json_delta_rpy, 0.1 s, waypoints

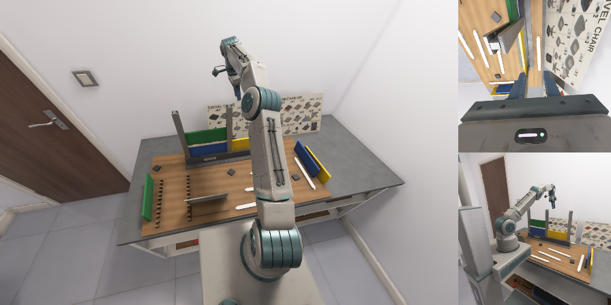R 729 -60 439, 1 -19 -98, 100 5 0, 34. Base. Head -11 49. Camera 0 135 854, 64 -13 -76, -20 -98 0

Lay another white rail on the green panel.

{"arm": {"position": {"x": 24.6, "y": -90.0, "z": -117.8}, "rotation": {"roll": 3.1, "pitch": 0.1, "yaw": -0.8}}, "head": {"pan": 0.1, "tilt": 0.0}}
